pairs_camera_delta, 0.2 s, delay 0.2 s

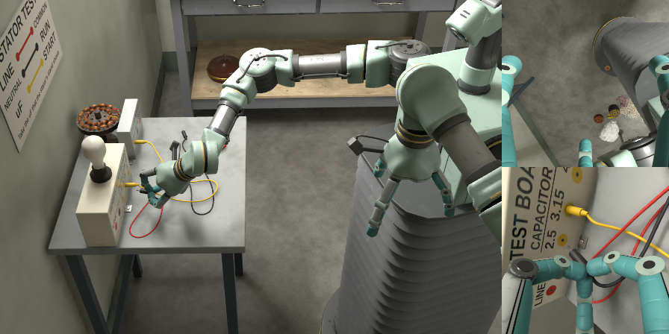R -267 68 1516, -66 38 65, 68 67 30, 2, tips 0 -7 131, 11 4 132, -8 4 133. L 259 62 995, 2 72 69, -29 -65 70, 142, tips 0 82 147, 71 -41 147, -71 -41 147. Base. Camera 1160, -2 -73 -69

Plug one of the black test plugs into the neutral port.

R: position x=-22 y=+38 z=-15 rotation rx=+1.3 ry=-13.6 rz=-10.0 grip=-2 thumb thumb_x=+0 thumb_y=+3 thumb_z=-1 index index_x=-9 index_y=-3 index_z=-5 middle middle_x=+9 middle_y=-4 middle_z=-6 | base forward=+0 left=+0 turn_left=+0.0
